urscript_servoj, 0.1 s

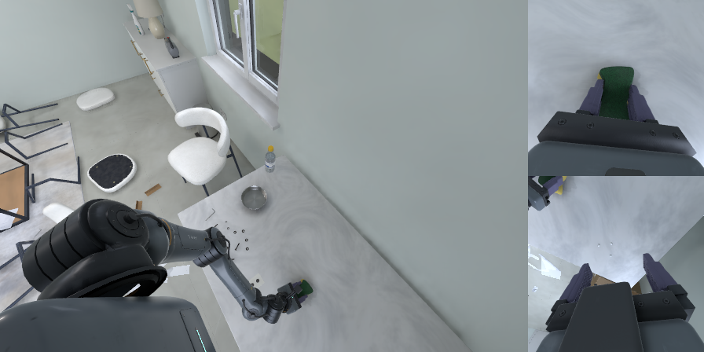R joints 89 66 -121 131 -65 -21 110, 290 -301 306, 0 1 -100, 65 -76 0, 94. L joints 17 8 -100 60 40 -40 -120, 344 -29 30, 69 -16 -71, -21 -98 1, 45. Torso joints 638. Base. Head 54 57. Camera 201 56 1007, 31 44 -84, 81 -58 0
servoj([1.5484, 1.1604, -2.1123, 2.2935, -1.1310, -0.3634, 1.9129]) # right
rq_move(0) # right
servoj([0.2935, 0.1318, -1.7514, 1.0433, 0.7022, -0.6965, -2.1007]) # left
rq_move(133) # left
set_torso([0.638])
set_base([0.000, 0.000, 0.0000])
set_head([0.9479, 1.0017])

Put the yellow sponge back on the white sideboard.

servoj([1.5480, 1.1582, -2.1123, 2.2939, -1.1316, -0.3641, 1.9157]) # right
servoj([0.2994, 0.2221, -1.7560, 1.1287, 0.7151, -0.6934, -2.1091]) # left
rq_move(139) # left
set_base([0.000, 0.000, 0.0001])
